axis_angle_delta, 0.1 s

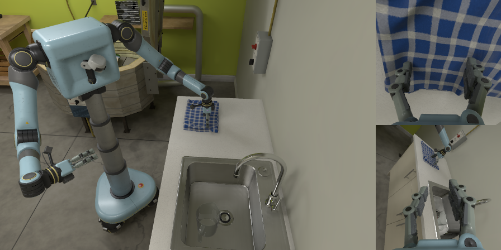R 474 -208 1243, -19 95 -25, 55 32 77, 41. L 369 556 917, 2 4 -100, -76 64 1, 92. Camera 1243 -340 2031, -56 47 -68, 65 76 -1

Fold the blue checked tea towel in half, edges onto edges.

right position: 0.0 0.0 0.0
left position: 2.4 -2.4 -0.2; rotation: 0.76 0.55 0.35 0.1; gripper: 9.2
